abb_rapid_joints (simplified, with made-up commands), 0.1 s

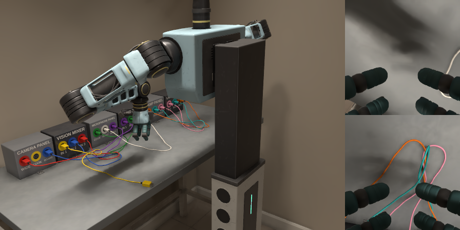R joints 32 96 -55 128 80 -69 -69, 330 -370 141, 0 0 -100, -25 97 0, 24, tips 19 -20 109, 19 20 109, -19 20 109, -19 -20 109. L joints 51 45 -87 133 53 -91 -147, 276 104 93, 0 0 -100, 59 -81 0, 28, tips 19 22 109, 19 -22 109, -19 -23 109, -19 22 109. Torso joints 834. Base. Camera -644 978 641, 62 -71 -33, -77 -64 -4
T_ROB_R: MoveAbsJ [32.1,95.6,-54.7,127.5,79.9,-69.2,-69.2], v10, fine, tool0;
T_ROB_R: g_MoveTo 24.4;
T_ROB_R: Set_thumb [18.6,-20.2,109.3];
T_ROB_R: Set_index [18.6,20.4,109.1];
T_ROB_R: Set_middle [-18.6,19.9,109.2];
T_ROB_R: Set_ring [-18.6,-20.3,109.2];
T_ROB_L: MoveAbsJ [50.9,44.5,-87.0,132.8,52.9,-90.6,-146.7], v10, fine, tool0;
T_ROB_L: g_MoveTo 28.4;
T_ROB_L: Set_thumb [18.6,22.3,109.0];
T_ROB_L: Set_index [18.6,-22.3,109.1];
T_ROB_L: Set_middle [-18.6,-22.6,109.1];
T_ROB_L: Set_ring [-18.6,22.2,108.9];
Set_torso [834.0];
Set_base [0.0,0.0,0.0];

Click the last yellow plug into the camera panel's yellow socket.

T_ROB_R: MoveAbsJ [32.1,96.2,-54.8,128.6,79.7,-69.1,-68.4], v50, fine, tool0;
T_ROB_R: g_MoveTo 24.6;
T_ROB_R: Set_index [18.6,20.3,108.8];
T_ROB_R: Set_middle [-18.6,19.8,109.3];
T_ROB_R: Set_ring [-18.6,-20.2,109.3];
T_ROB_L: MoveAbsJ [50.7,45.3,-87.1,133.7,52.5,-90.4,-146.6], v40, fine, tool0;
T_ROB_L: g_MoveTo 28.2;
T_ROB_L: Set_thumb [18.6,22.4,109.0];
T_ROB_L: Set_index [18.6,-22.4,109.0];
T_ROB_L: Set_middle [-18.6,-22.5,109.5];
T_ROB_L: Set_ring [-18.6,22.3,108.8];
Set_base [-7.2,8.7,-0.7];
